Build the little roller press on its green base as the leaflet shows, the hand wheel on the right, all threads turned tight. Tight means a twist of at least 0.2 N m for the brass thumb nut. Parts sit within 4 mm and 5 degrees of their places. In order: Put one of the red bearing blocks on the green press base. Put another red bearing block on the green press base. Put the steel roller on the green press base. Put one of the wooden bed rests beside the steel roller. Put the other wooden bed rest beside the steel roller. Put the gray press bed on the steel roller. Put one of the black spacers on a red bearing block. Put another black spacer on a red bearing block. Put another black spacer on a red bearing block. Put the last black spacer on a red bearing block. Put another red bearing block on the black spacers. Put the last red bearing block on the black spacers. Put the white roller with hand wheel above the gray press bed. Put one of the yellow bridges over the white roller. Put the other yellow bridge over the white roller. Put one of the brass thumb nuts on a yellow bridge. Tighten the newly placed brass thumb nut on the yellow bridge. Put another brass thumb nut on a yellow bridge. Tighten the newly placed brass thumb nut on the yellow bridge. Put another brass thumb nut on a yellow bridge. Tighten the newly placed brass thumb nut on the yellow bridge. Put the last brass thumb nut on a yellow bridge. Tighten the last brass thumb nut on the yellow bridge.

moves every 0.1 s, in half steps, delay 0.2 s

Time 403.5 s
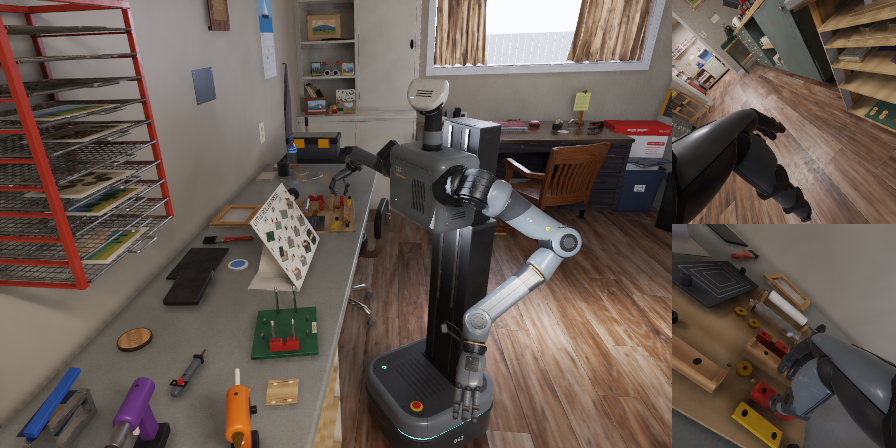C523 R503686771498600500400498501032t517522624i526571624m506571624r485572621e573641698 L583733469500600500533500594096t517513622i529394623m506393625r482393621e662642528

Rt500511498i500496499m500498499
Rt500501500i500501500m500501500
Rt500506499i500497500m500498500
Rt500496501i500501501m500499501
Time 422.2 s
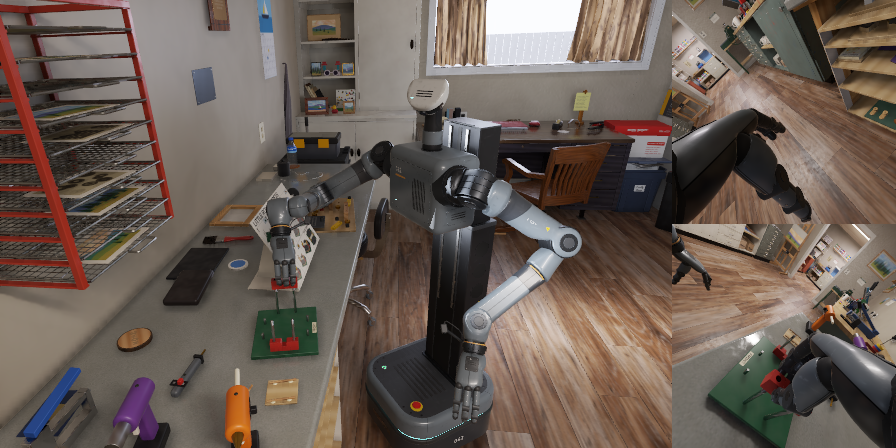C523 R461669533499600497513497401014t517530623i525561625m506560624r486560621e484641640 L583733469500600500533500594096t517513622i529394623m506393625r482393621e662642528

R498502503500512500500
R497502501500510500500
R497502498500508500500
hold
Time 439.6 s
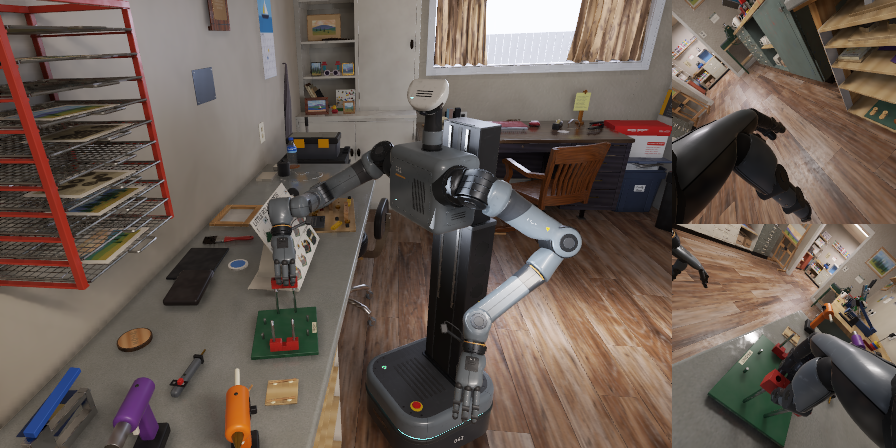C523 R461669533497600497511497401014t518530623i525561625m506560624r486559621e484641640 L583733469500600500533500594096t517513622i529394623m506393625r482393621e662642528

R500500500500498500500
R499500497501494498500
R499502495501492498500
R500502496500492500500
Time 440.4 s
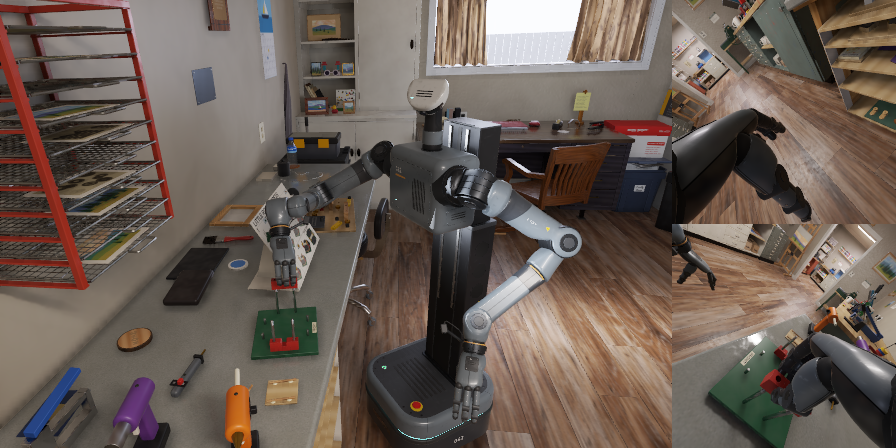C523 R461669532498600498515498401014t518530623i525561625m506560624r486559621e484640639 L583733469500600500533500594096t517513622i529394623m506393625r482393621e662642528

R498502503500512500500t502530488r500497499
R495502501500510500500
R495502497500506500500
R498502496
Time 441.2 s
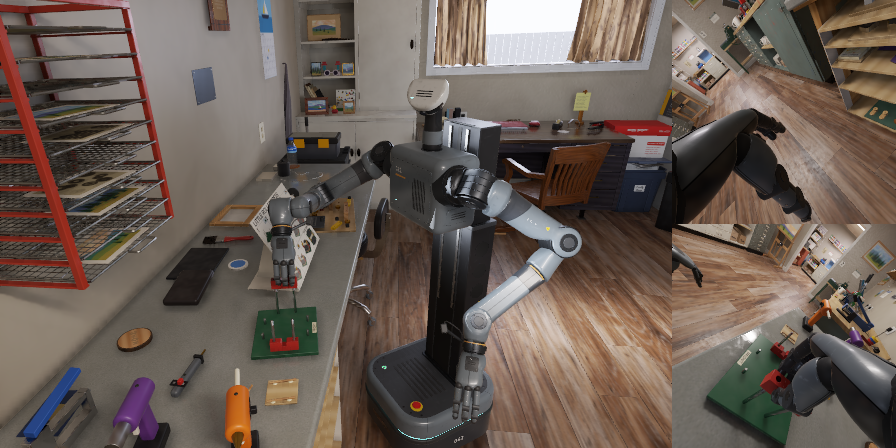C523 R461669532498600498509498400014t517530623i525561625m506560624r486559621e484641639 L583733469500600500533500594096t517513622i529394623m506393625r482393621e662642528

R502502504500490500500
R498502503500494500500
R496500502500500500500
R495500501500504500500
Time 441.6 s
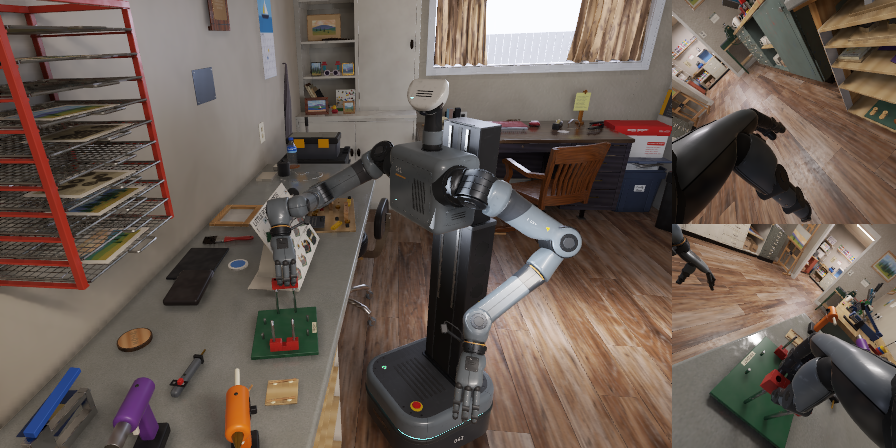C523 R461669533498600498517498401014t517530623i525561625m506560624r486559621e484640639 L583733469500600500533500594096t517513622i529394623m506393625r482393621e662642528

R497502498500508500500
R499502497500510500500
R502500497500510500500
R504500498500508500500
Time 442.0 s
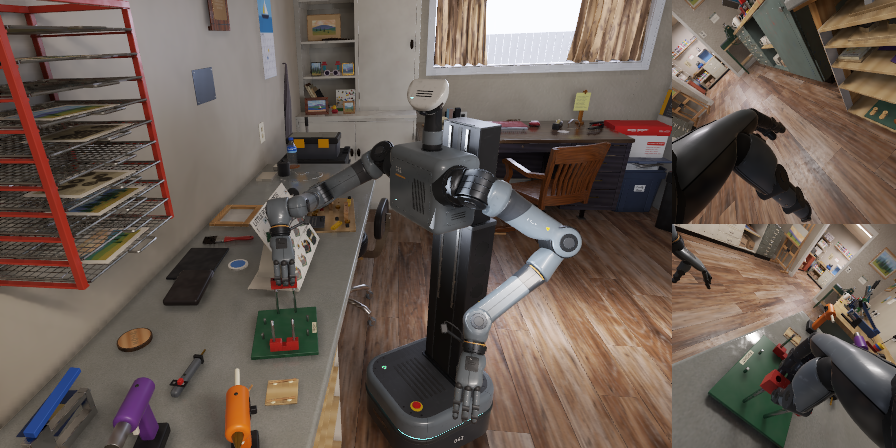C523 R460669533498600498511498401014t517530623i525561625m506560624r486559621e484641639 L583733469500600500533500594096t517513622i529394623m506393625r482393621e662642528

R504502500
hold
R501502503500496500500
R498502503500494500500
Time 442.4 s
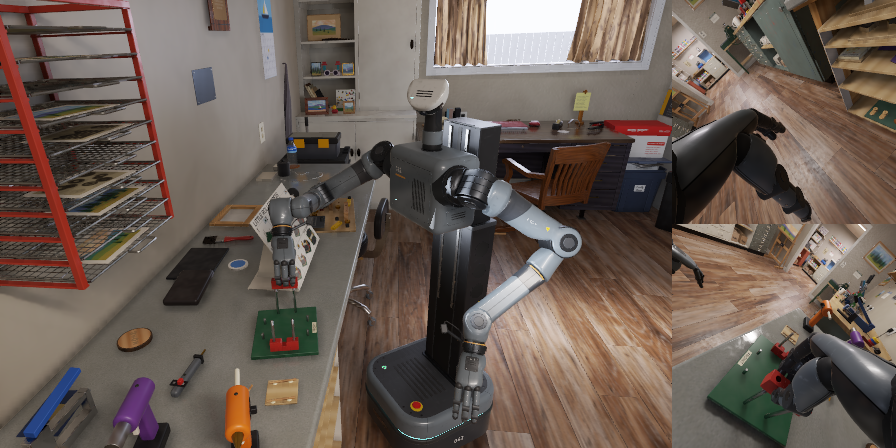C523 R461669532498600498508498400014t517530623i525561625m506560624r486559621e485641640 L583733469500600500533500594096t517513622i529394623m506393625r482393621e662642528

R496502502500492500500
R496500500500492500500
hold
R499502497500498500500
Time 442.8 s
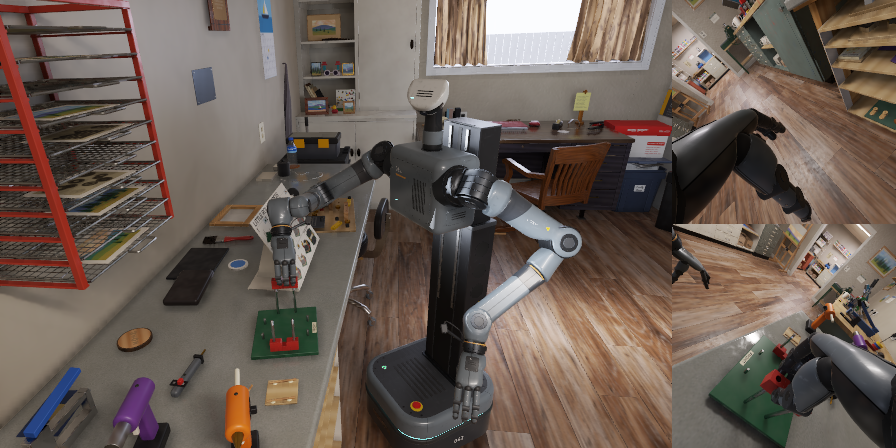C523 R461669533498600498513498401014t517530623i525561625m506560624r486559621e484641639 L583733469500600500533500594096t517513622i529394623m506393625r482393621e662642528

R501502498500500500500
R502500501500504500500
hold
R500500500500502500500
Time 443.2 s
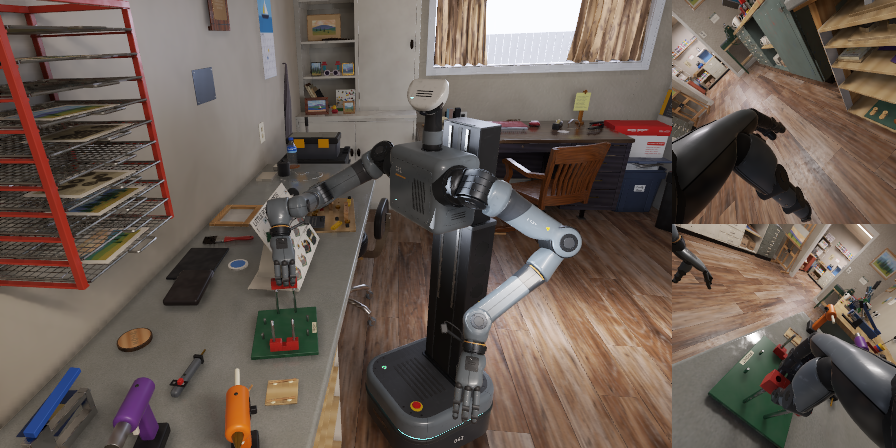C523 R461669533498600498513498401014t517530623i525561625m506560624r486559621e484641639 L583733469500600500533500594096t517513622i529394623m506393625r482393621e662642528

hold
hold
R500492500
R500486500
R500488500
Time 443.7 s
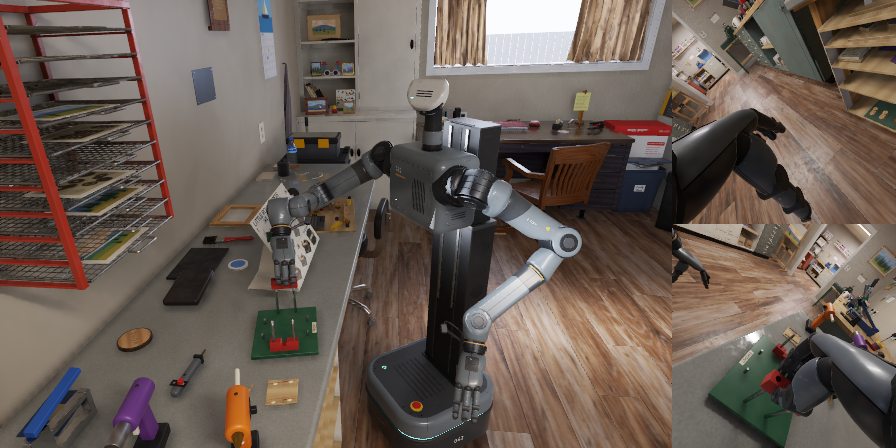C523 R461668533498600498512498401014t517530623i525561625m506560624r486559621e484640639 L583733469500600500533500594096t517513622i529394623m506393625r482393621e662642528

hold
hold
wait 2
R501500498501500503500
R499502497
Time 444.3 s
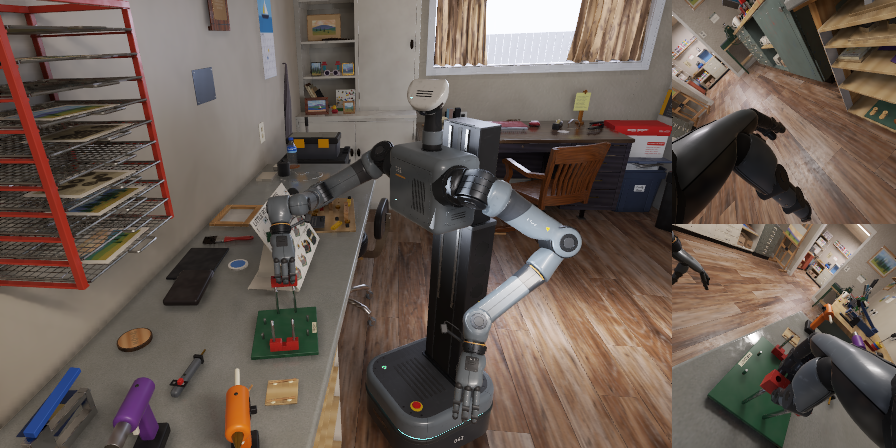C523 R461668533498600498512498401014t517530623i525561625m506560624r486559621e484640639 L583733469500600500533500594096t517513622i529394623m506393625r482393621e662642528

R499506497
R500508500
R502506501
R502504501
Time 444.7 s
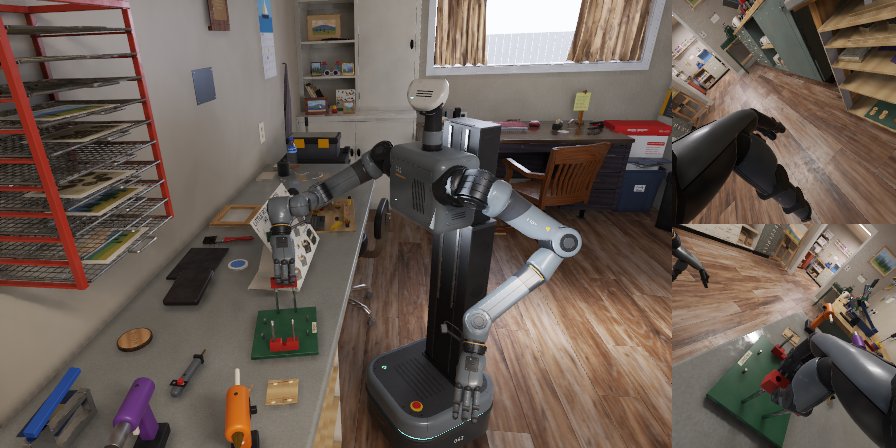C523 R461669532497600498512499401014t517530623i525561625m506560624r486559621e484640639 L583733469500600500533500594096t517513622i529394623m506393625r482393621e662642528

R500504500
R500506500
R500510500
R500500500
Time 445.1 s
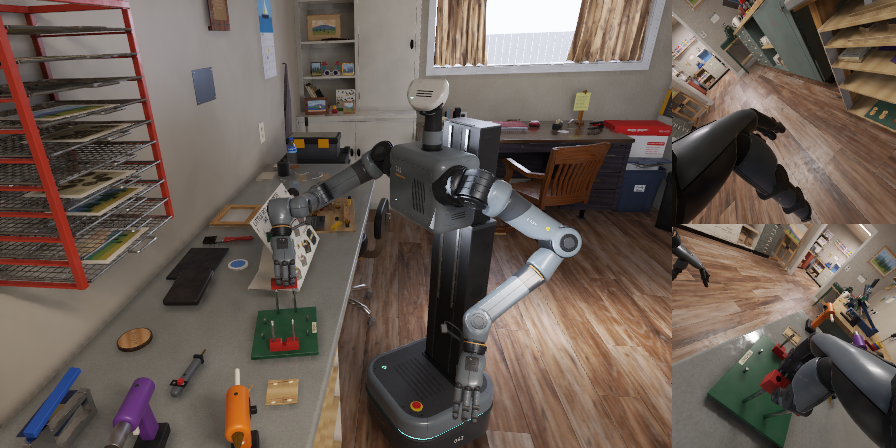C523 R461669532497600498512499401014t517530623i525561625m506560624r486559621e484641639 L583733469500600500533500594096t517513622i529394623m506393625r482393621e662642528

Rt503530489m500490496r500496498
hold
hold
hold
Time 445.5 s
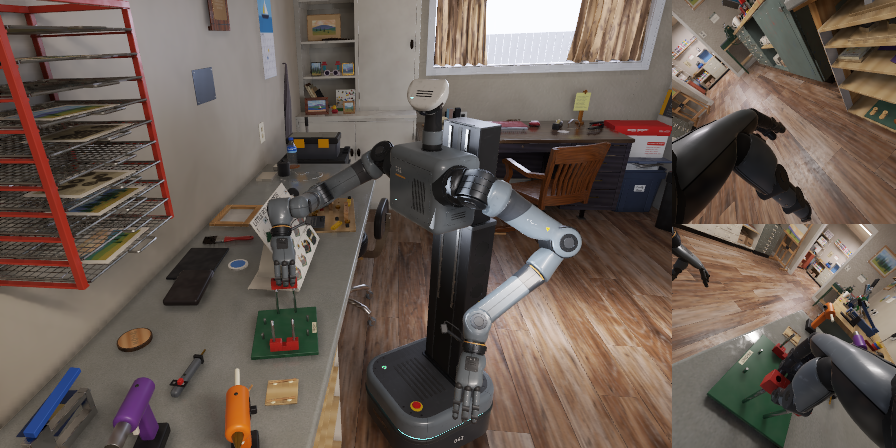C523 R461669532497600498512499401014t517530624i525561625m506560624r486559621e484641639 L583733469500600500533500594096t517513622i529394623m506393625r482393621e662642528

hold
R500500500
R500496500
R500494500
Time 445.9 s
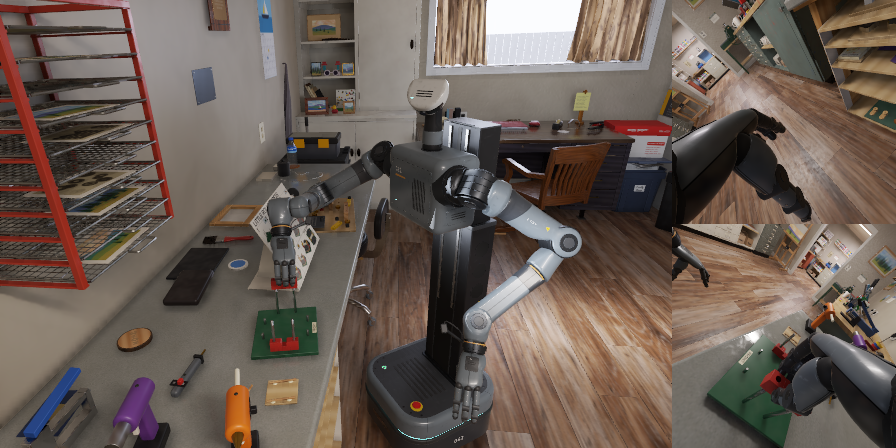C523 R461669532497600498512499401014t517530624i525561625m506560624r486559621e484641639 L583733469500600500533500594096t517513622i529394623m506393625r482393621e662642528

R497492505
R496494510497498501500
R498498508
R498498503500500500500
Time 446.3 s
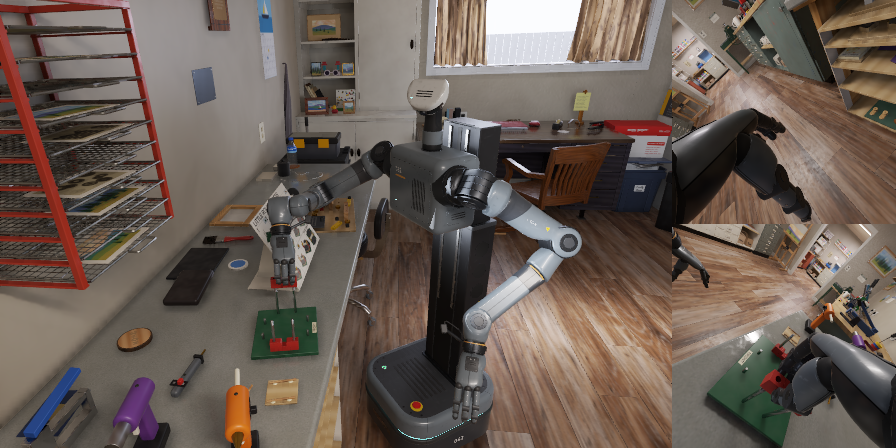C523 R460668533497600498513498401014t517530624i525561625m506560624r486559621e484640640 L583733469500600500533500594096t517513622i529394623m506393625r482393621e662642528

hold
hold
hold
R500500500
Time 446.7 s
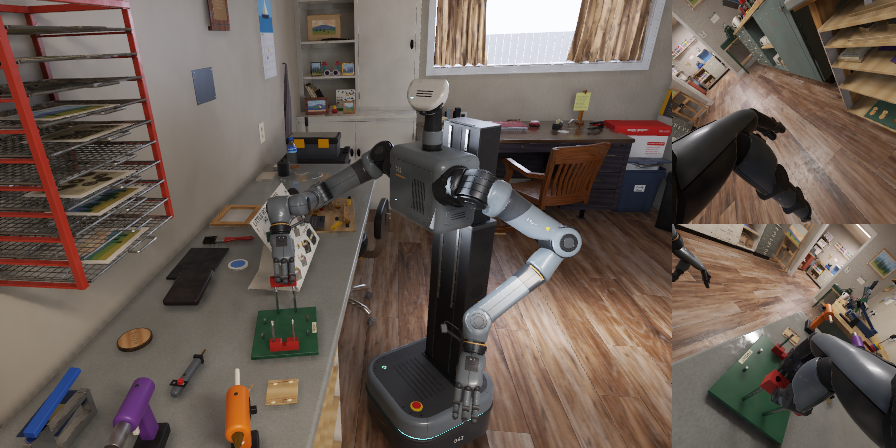C523 R460668533497600498513498401014t517530624i525561625m506560624r486559621e484640640 L583733469500600500533500594096t517513622i529394623m506393625r482393621e662642528

R501500498503498499500t504530488r499497499
R501504498
R500506500
R500506500
R500506500
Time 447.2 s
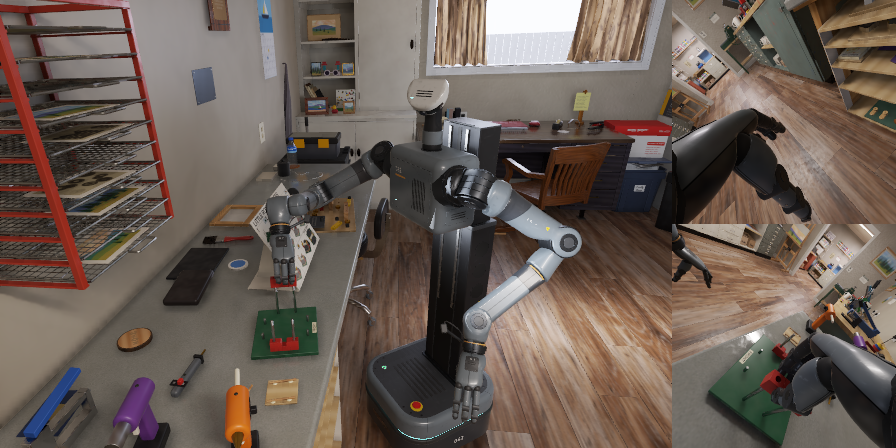C523 R460669533498600499514499401014t517530624i525561625m506560624r486559621e484640639 L583733469500600500533500594096t517513622i529394623m506393625r482393621e662642528

R502506501
R500508500
R500508500
R500510500
